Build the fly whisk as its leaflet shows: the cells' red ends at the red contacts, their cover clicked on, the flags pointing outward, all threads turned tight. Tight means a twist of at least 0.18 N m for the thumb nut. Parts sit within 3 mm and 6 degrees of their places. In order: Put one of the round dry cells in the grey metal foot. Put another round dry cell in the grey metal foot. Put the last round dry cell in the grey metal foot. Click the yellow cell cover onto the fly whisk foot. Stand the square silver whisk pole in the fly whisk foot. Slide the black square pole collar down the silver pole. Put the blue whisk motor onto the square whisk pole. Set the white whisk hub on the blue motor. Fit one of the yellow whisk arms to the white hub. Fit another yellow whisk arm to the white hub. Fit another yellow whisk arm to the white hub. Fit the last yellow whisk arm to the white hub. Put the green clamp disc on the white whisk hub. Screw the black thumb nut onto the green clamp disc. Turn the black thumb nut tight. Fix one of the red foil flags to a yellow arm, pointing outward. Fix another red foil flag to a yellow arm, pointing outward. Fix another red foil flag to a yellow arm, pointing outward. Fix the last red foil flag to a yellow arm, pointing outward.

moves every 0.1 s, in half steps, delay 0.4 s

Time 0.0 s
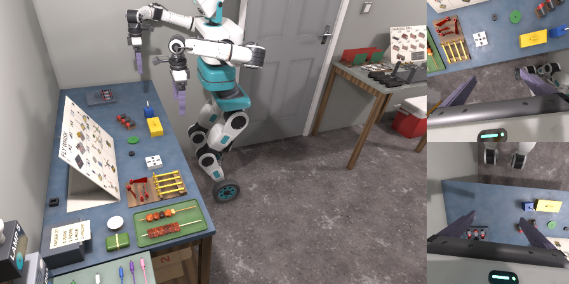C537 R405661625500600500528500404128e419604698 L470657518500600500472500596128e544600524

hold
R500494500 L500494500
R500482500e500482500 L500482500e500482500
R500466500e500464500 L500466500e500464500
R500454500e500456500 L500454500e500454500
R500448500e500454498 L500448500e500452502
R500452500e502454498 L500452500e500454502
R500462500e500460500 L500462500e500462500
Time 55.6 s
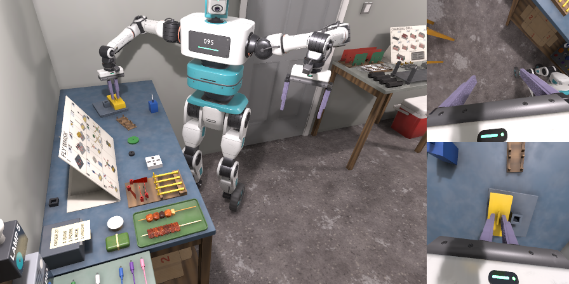C537 R368703614501600499418500443019e402617679 L590638484500600500407500537128e631581546

R497456493498504500500
R492452474493516495500
R482462448487530492515e479508480
R469478418481546491500e467512468
R462492400477556492500e462508461
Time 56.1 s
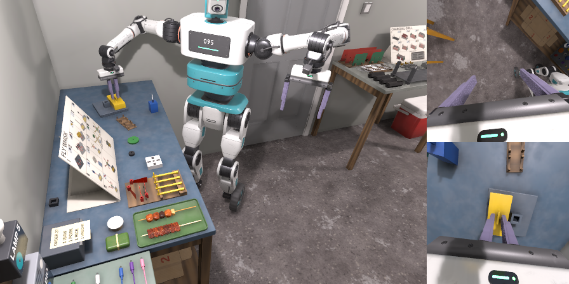C537 R368700614501600499418500443019e403617679 L590638484500600500407500537128e631582546

R459502394473560493500e466506462
R457510393470562497500e471502467
R453514395471562501500e473494469
R450516396471562505500e471490465
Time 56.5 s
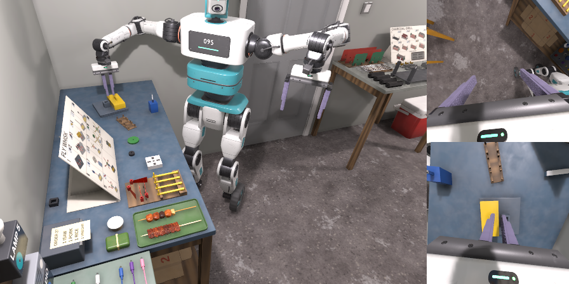C537 R363693600505599487405500468033e396619673 L590638484500600500407500537128e631581546

R448516398472562510500e465476454
R451516405474558512500e461462445
R458516412476552512500
R462516423480548513500
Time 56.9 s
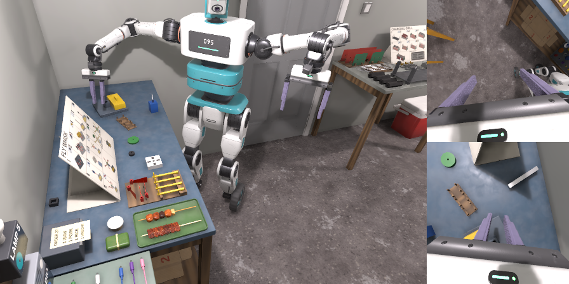C537 R353695577495594466401500515034e389617664 L590638484500600500407500537128e631582546

R463516431484544513500
R464524433484540513500e471490408
R471532442486534514500e478508413 Le500500500
R486538465492522509500e488518437
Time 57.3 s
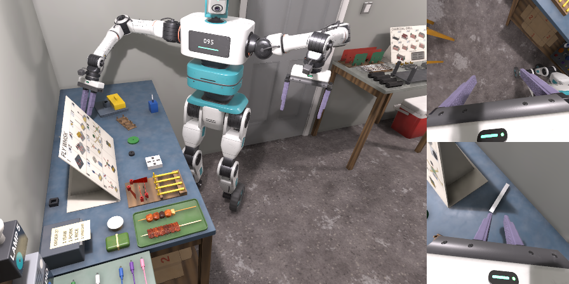C537 R344698558475587457414500551034e382612654 L590638484500600500407500537128e631581546

R496538487495512503500
R497520495
R500506500
hold
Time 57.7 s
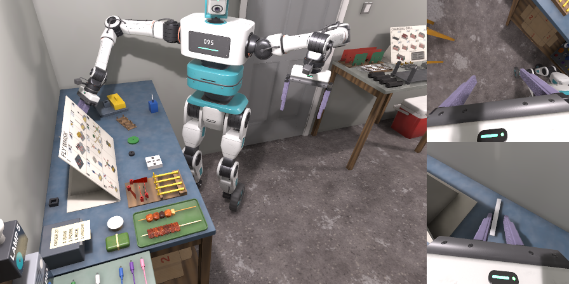C537 R337703544454578458433500574034e376610635 L590638484500600500407500537128e631582546

hold
hold
hold
hold
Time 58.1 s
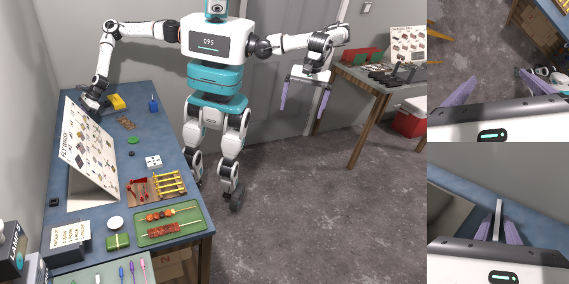C537 R336708542450577459437501578034e376612630 L590638484500600500407500537128e631581546

R496504499502498500500
R494510497502496502500
R496520497
R500528498500500500500
R500524500
R500514500
hold
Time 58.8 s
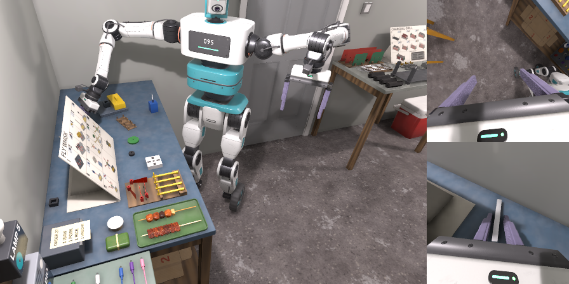C537 R335710541450576459436499576034e375613628 L590638484500600500407500537128e631581546

hold
R500500500500500500466
hold
hold
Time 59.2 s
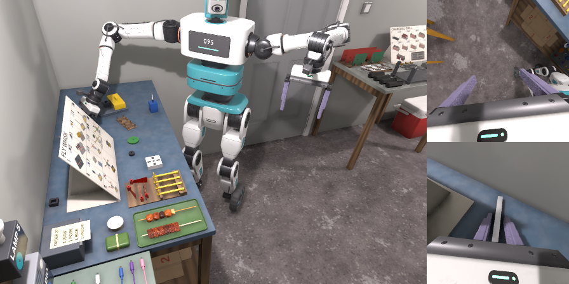C537 R335714541450577459436499577034e375614626 L590638484500600500407500537128e631581546

hold
hold
hold
hold
hold
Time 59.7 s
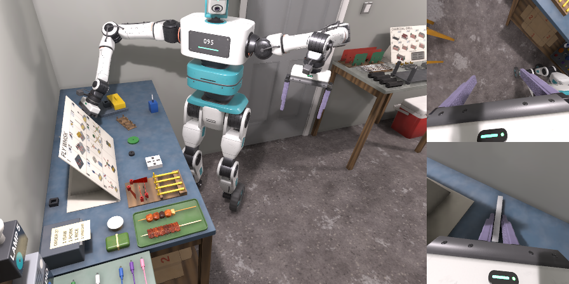C537 R335714541450577459436500577015e375614626 L590638484500600500407500537128e631581546

R499478504502502498500
R502454514505508495500
R506448537511522484500
R512452561517538470500
R520458576521548459500
R527464584522552453500
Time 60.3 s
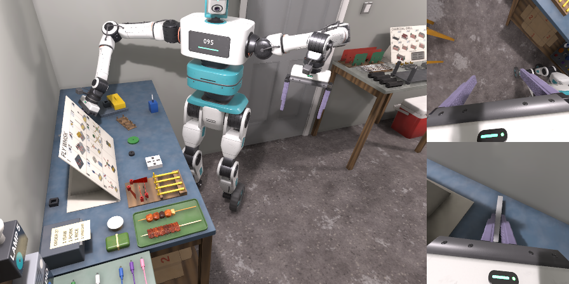C537 R336709543451578462438499578015e376612629 L590638484500600500407500537128e631581546

R530466586516554450500
R533464585513554449500
R531464580507554446500
R530462578501556447500
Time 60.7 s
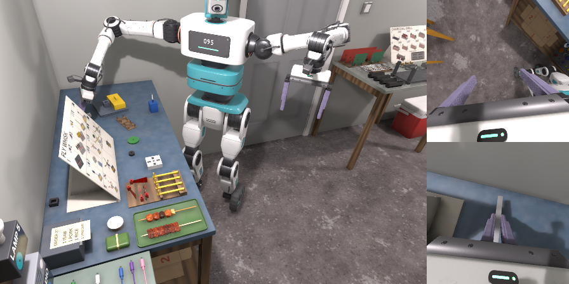C537 R339700558467594488467500594015e376609635 L590638484500600500407500537128e631581546

R530462576494556448500
R531460572490554448500
R529458568486554451500
R526460563480554452500e530514562
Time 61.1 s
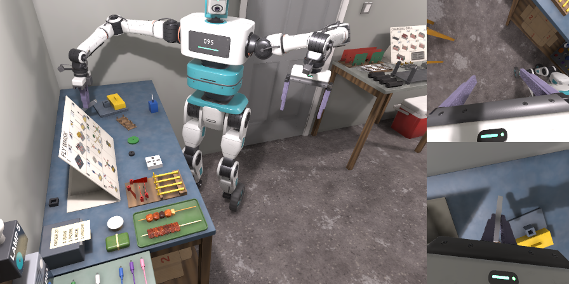C537 R346692576504600499508500600015e378608642 L590638484500600500407500537128e631581546

R524462563475554455500e537522569
R520468562470554459500e545528572
R519482558468552462500
R516498551467546468500
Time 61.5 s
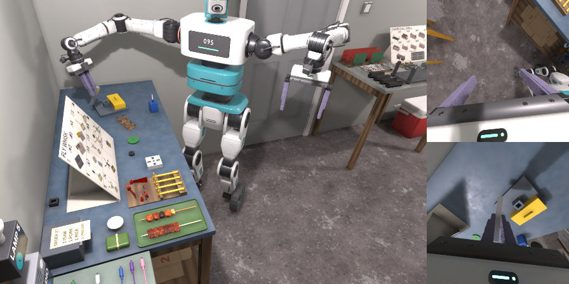C537 R352683591537591479548500588015e383610655 L590639484500600500407500537128e631582546

R509520534477530482500
R502534514491514492500
R499524504498504498500
R500508500
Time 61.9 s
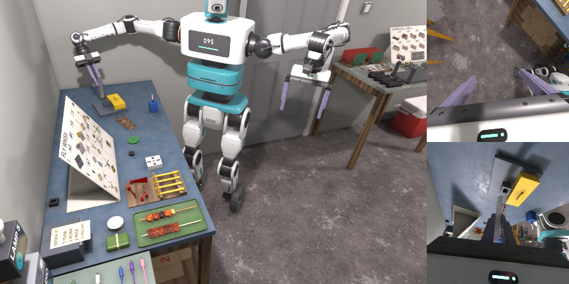C537 R356678603546572447576500565015e391615667 L590638484500600500407500537128e632581546

hold
hold
hold
hold
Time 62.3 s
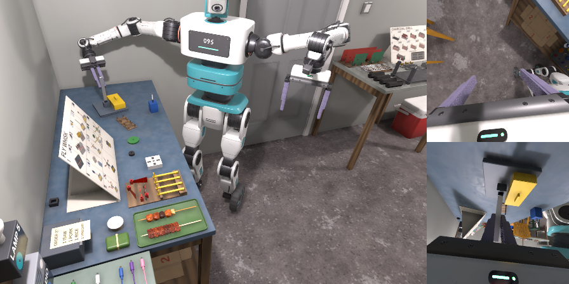C537 R356683606544564437582500557015e395618672 L590638484500600500407500537128e632581546

hold
R500506500
R500512500498500500500
R500514500
R500514500
R500512500
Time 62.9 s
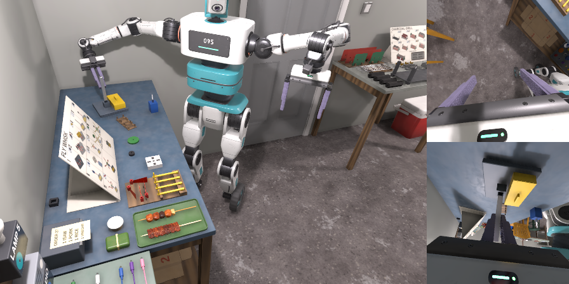C537 R356683606544564437582500557015e395618671 L590638484500600500407500537128e632581546

R500512500
R500508500
R500504500
hold
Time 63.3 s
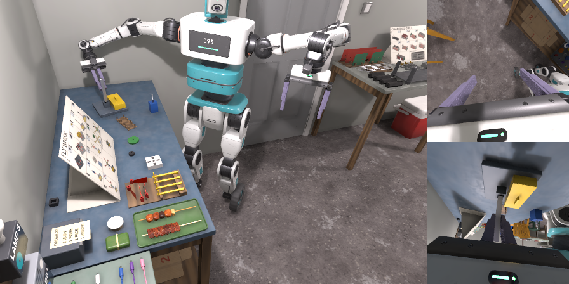C537 R357686606544564437582500557015e395619671 L590638484500600500407500537128e632581546

hold
R500508498
R500518498
R500520498e493512493
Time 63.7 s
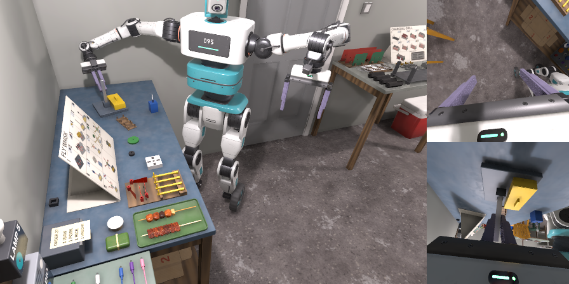C537 R357688606544564437582500557015e394619670 L590638484500600500407500537128e632581546

R500520498
R502518498
R500514500
hold
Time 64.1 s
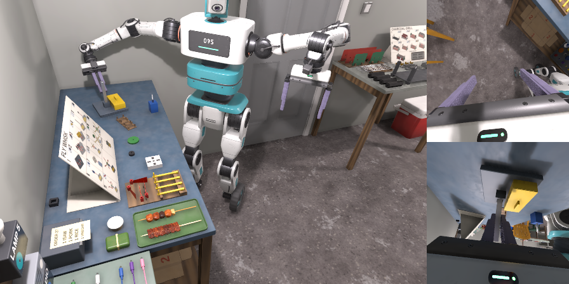C537 R356691606544564437582500557015e394620669 L590638484500600500407500537128e631581546

R500504498
hold
hold
R500504500500500500514
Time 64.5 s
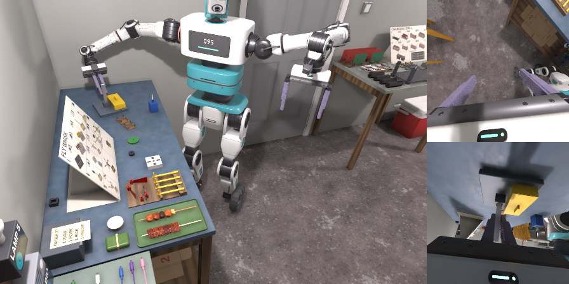C537 R356694606544564437582500557015e393621668 L590638484500600500407500537128e631581546

hold
hold
hold
hold
hold
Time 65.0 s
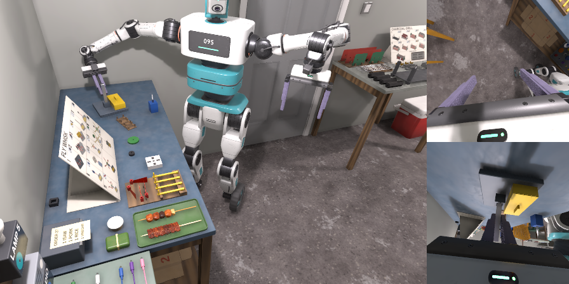C537 R356694606544564437582500557016e393621668 L590638484500600500407500537128e631581546

R500500500
hold
hold
hold
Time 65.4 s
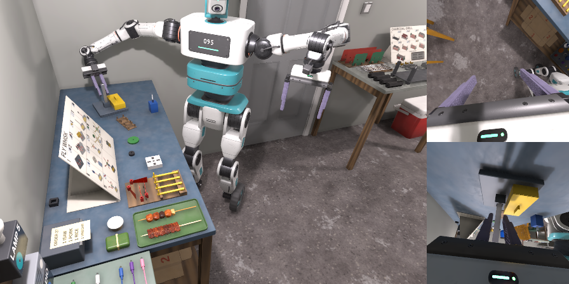C537 R357694606544564437582500557029e393621668 L590638484500600500407500537128e631581546

hold
R492486513
R483472528
R481464531
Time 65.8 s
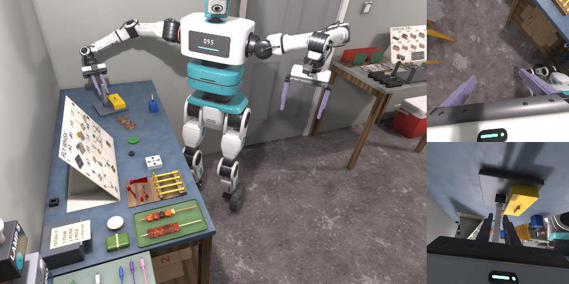C537 R357694606544564437582500557029e393621668 L590638484500600500407500537128e631581546

R481458527
R489446514
R497434504e510490514
R500422500e513490516
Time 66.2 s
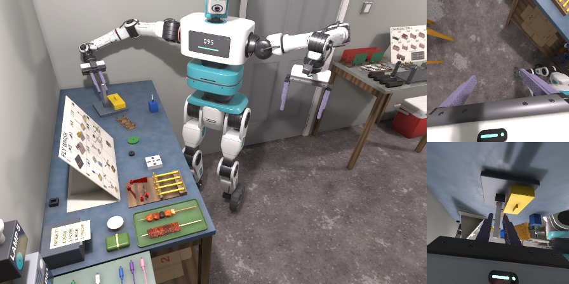C537 R353689611544564437582500557029e393619669 L590638484500600500407500537128e631581546

R500412500e510486514
R502408500e503484509
R502412498e499488504
R500428498
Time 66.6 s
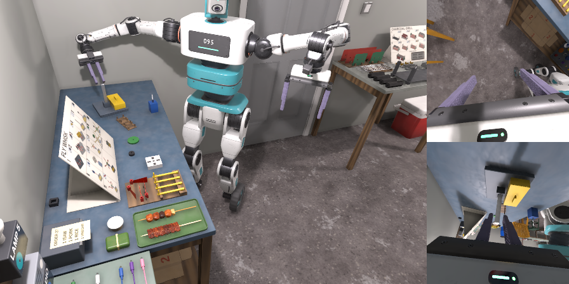C537 R352677613543564437582500557029e394617670 L590638484500600500407500537128e631581546

R500446498
R500472500
hold
hold
